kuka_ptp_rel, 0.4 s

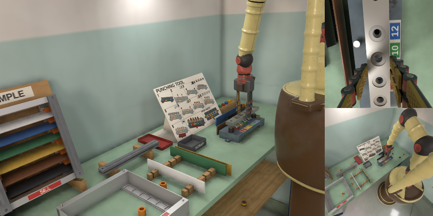R joints -1 21 48 97 1 15 -111, 482 9 928, -1 0 -100, -94 -35 1, 40. Torso joints 416. Base. Camera -640 997 1483, 86 -40 -33, -44 -89 -7

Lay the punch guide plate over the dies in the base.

PTP_REL {A1 -0.04, A2 1.41, A3 0.43, A4 -1.00, A5 0.04, A6 -0.83, A7 0.00}
GRIP(30.0)
